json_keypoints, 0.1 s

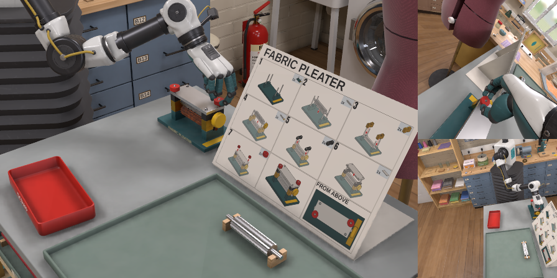R 529 -414 113, 0 0 -100, 73 -68 0, 18, tips 15 32 123, 24 65 124, 6 65 124, -10 40 63, -21 39 57. Base. Camera 429 -1702 786, 5 85 -52, 100 -6 0
{"arm": {"points": [529.0, -414.5, 232.8, 515.4, -401.0, 112.9, 543.2, -426.8, 112.8], "thumb": [15.3, 32.1, 122.8], "index": [23.5, 65.2, 124.4], "middle": [6.0, 65.0, 123.9], "ring": [-9.6, 40.3, 62.9], "little": [-21.1, 39.2, 57.0]}, "base": [0.0, 0.0, 0.000]}

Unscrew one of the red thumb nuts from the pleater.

{"arm": {"points": [529.5, -415.0, 232.7, 520.3, -407.6, 112.7, 538.9, -421.1, 112.7], "thumb": [16.5, 45.7, 119.1], "index": [22.4, 56.4, 122.5], "middle": [6.0, 57.3, 122.2], "ring": [-9.9, 40.6, 60.8], "little": [-20.1, 40.2, 55.0]}, "base": [0.1, 0.1, 0.000]}
